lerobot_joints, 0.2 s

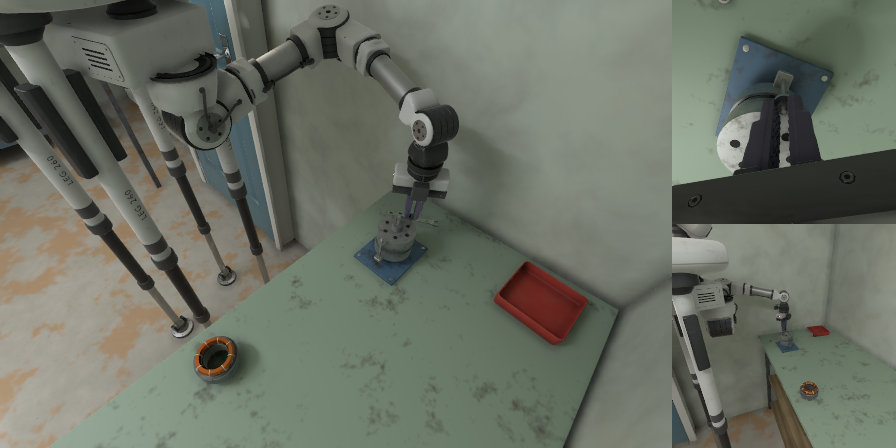R joints -71 106 97 110 77 78 -142, 691 132 108, 0 0 -100, 96 27 0, 9. Torso joints 619. Base. Camera 751 -406 624, -29 61 -74, 90 44 1
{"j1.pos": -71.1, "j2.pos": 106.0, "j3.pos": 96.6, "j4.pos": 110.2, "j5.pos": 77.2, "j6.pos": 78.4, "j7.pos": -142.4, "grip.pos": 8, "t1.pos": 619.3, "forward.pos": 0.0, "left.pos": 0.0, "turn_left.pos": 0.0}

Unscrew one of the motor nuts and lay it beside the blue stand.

{"j1.pos": -70.9, "j2.pos": 107.1, "j3.pos": 97.2, "j4.pos": 110.3, "j5.pos": 76.8, "j6.pos": 77.6, "j7.pos": -152.9, "grip.pos": 6, "t1.pos": 619.3, "forward.pos": 0.1, "left.pos": 0.0, "turn_left.pos": 0.0}
